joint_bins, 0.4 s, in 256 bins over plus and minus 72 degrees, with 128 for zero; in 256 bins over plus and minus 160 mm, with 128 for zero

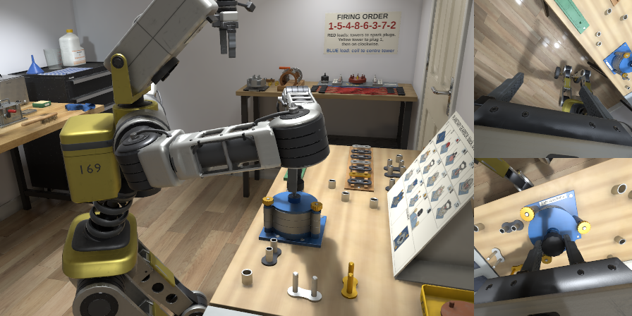R joints 105 34 -95 108 -77 89 -73, 400 -102 953, 0 0 -100, 55 83 0, 41. L joints -10 133 42 84 134 -115 24, 339 340 1229, 0 0 -100, 0 -100 0, 110. Torso joints 342. Base. Camera 54 -972 1366, 21 91 -35, 97 -24 -3

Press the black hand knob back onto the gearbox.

126 128 127 129 126 126 128 72 128 128 128 128 128 128 128 255 128 128 128 128
